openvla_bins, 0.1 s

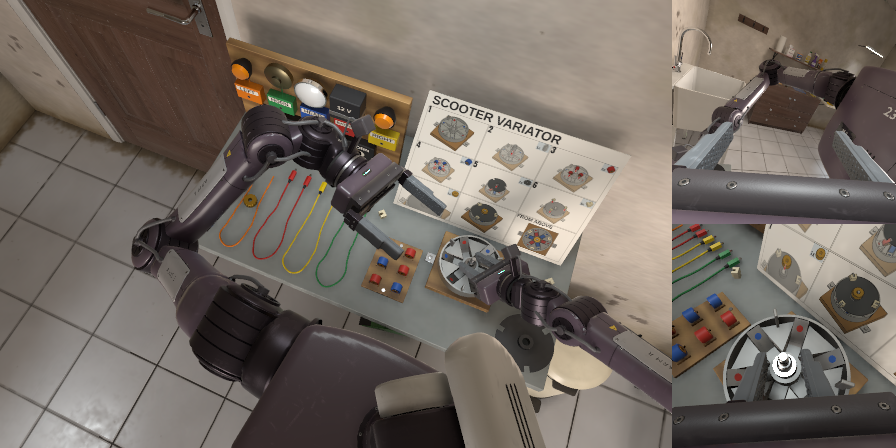R 304 86 1080, -36 -29 89, 87 -46 19, 36. L 119 5 715, 74 63 -22, -62 53 -57, 110. Base. Camera 1093, -1 -41 -91

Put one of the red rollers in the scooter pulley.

128 125 122 128 128 128 83 128 128 128 128 128 128 255 128 128 128
